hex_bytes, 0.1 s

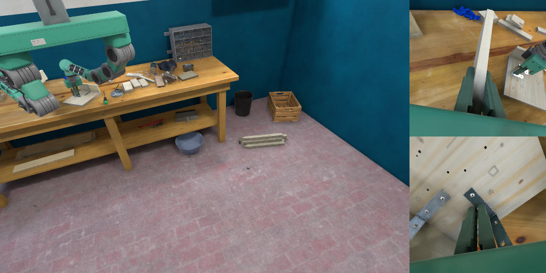R -1061 790 1535, -6 100 -6, -69 -9 -72, 5. L -1278 614 1441, 12 57 81, 99 1 -14, 14. Base. Camera 1604, -3 64 77, 100 5 0

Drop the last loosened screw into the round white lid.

7FD8047DB800800800F86800800800800800800FFF800800800
